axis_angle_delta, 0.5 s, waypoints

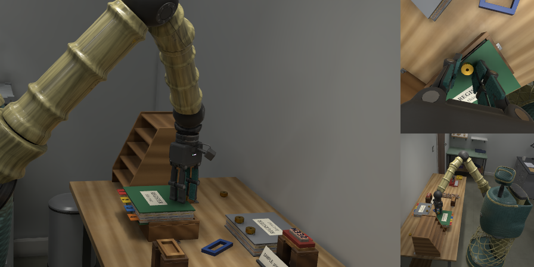R 651 -105 904, 0 0 -100, -95 -31 1, 34. Base. Camera -252 -1543 1467, 54 81 -22, 84 -53 7

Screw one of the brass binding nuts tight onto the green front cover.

position: 0.0 0.0 0.0; rotation: 0.01 0.00 1.00 62.0
base: 0.0 0.0 0.0
